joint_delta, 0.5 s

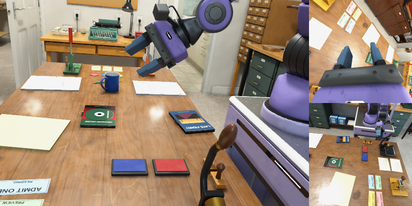R joints -11 12 -1 145 21 -31 114, 716 -19 361, 80 -5 -60, 46 -59 67, 50. Camera 769 551 499, -16 -91 -38, -99 13 10

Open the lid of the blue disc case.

R653557458478141548354500
